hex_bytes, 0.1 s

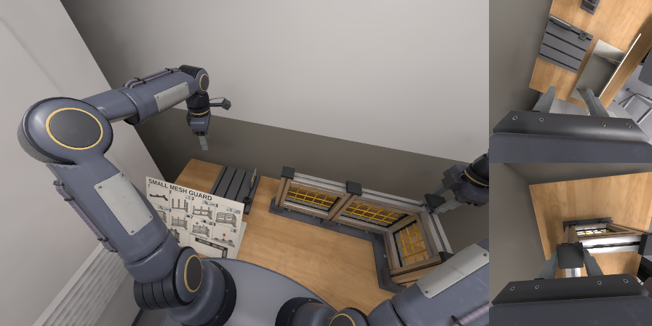R 629 511 283, -1 100 0, -30 0 -95, 47. L -143 437 494, 0 100 0, 2 0 -100, 60. Base. Camera 838, 0 75 66, 100 0 0

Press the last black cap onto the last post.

800800800800800800A9180080080080080080074F800800800
